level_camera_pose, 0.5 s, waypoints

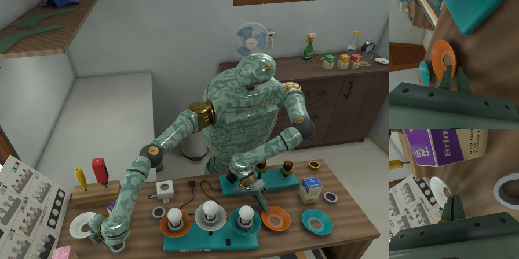R -401 890 547, -62 68 38, 58 73 -36, 4. L 257 924 657, 46 68 -57, -42 73 53, 14. Base. Camera 949, -2 61 79, 100 3 0
R400722387438568538558573464004 L564731414546568443458573553014 B500500500

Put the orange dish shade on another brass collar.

R400722387438568539558573464004 L564731414547569444457573554009
